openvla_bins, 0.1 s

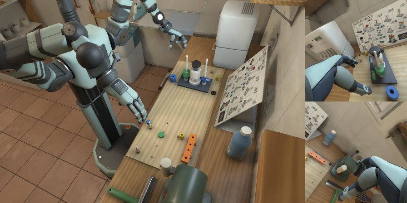R -65 25 609, 9 66 75, 80 39 -45, 81, tips 13 -10 103, 18 89 104, 3 90 105, -11 90 102. L 152 -327 1161, 12 89 45, -99 13 1, 70, tips 12 2 105, 20 -80 105, 5 -80 105, -9 -34 55. Base. Camera 883, -9 -66 -75

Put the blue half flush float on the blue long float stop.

128 128 128 128 128 128 255 128 128 128 128 128 128 128 128 128 128 128 128 126 134 131 130 138 140 220 128 128 128 128 128 128 128 128 128 128 128 128 128 128 128
